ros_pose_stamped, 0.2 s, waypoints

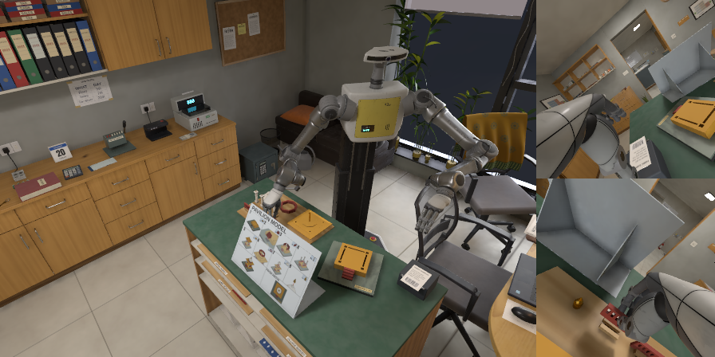R 399 -580 90, 1 -1 -100, 63 -78 1, 2, tips 18 44 132, 25 63 134, 6 63 132, -11 43 71. L 696 29 232, 28 -31 -91, -62 67 -42, 104, tips 9 10 133, 25 -112 135, 6 -113 135, -11 -113 131. Base. Camera 1665 -641 1183, -83 3 -56, 7 100 -5
right_pose: {position: {x: 0.3988, y: -0.5804, z: 0.0900}, orientation: {x: 0.943, y: 0.332, z: 0.004, w: 0.006}}
right_gripper: {position: 0.0024}
right_thumb: {thumb_x: 0.0178, thumb_y: 0.0444, thumb_z: 0.1317}
right_index: {index_x: 0.0252, index_y: 0.0634, index_z: 0.1336}
right_middle: {middle_x: 0.0056, middle_y: 0.0626, middle_z: 0.1319}
right_ring: {ring_x: -0.0107, ring_y: 0.0431, ring_z: 0.0710}
left_pose: {position: {x: 0.6964, y: 0.0290, z: 0.2319}, orientation: {x: -0.356, y: 0.909, z: -0.199, w: 0.078}}
left_gripper: {position: 0.1037}
left_thumb: {thumb_x: 0.0088, thumb_y: 0.0100, thumb_z: 0.1331}
left_index: {index_x: 0.0249, index_y: -0.1124, index_z: 0.1349}
left_middle: {middle_x: 0.0065, middle_y: -0.1126, middle_z: 0.1353}
left_ring: {ring_x: -0.0114, ring_y: -0.1132, ring_z: 0.1313}
base: {forward: 0.0000, left: 0.0000, turn_left: 0.000}

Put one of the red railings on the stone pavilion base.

right_pose: {position: {x: 0.4097, y: -0.5663, z: 0.1088}, orientation: {x: 0.926, y: 0.377, z: 0.006, w: 0.011}}
right_gripper: {position: 0.0000}
right_thumb: {thumb_x: 0.0225, thumb_y: 0.0651, thumb_z: 0.1214}
right_index: {index_x: 0.0231, index_y: 0.0531, index_z: 0.1297}
right_middle: {middle_x: 0.0055, middle_y: 0.0529, middle_z: 0.1271}
right_ring: {ring_x: -0.0107, ring_y: 0.0427, ring_z: 0.0714}
left_pose: {position: {x: 0.6964, y: 0.0289, z: 0.2320}, orientation: {x: -0.357, y: 0.909, z: -0.200, w: 0.078}}
left_thumb: {thumb_x: 0.0088, thumb_y: 0.0099, thumb_z: 0.1331}
left_index: {index_x: 0.0249, index_y: -0.1125, index_z: 0.1348}
left_middle: {middle_x: 0.0065, middle_y: -0.1125, middle_z: 0.1353}
base: {forward: -0.0001, left: 0.0000, turn_left: 0.000}
